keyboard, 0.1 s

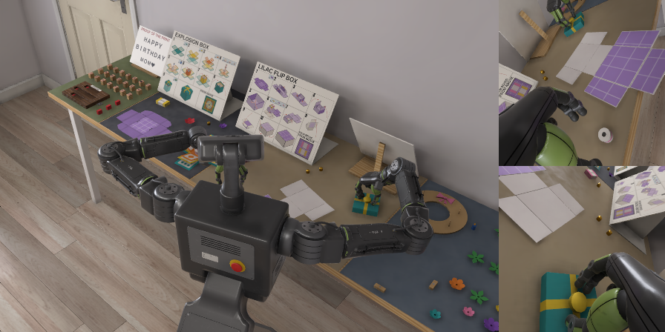R 420 1302 1406, 1 100 0, -68 1 73, 37, tips 15 21 124, 23 73 125, 6 73 125, -10 40 66, -21 39 59. L -79 1261 1463, 1 100 1, -100 1 -7, 62, tips 15 -8 124, 23 -85 126, 6 -85 125, -10 -40 66, -22 -39 60. Base. Camera 1340, 0 63 78, 100 1 0

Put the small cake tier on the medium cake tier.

R> x1 thumb 0 2 0 index 0 -3 0 middle 0 -3 0 L> x1
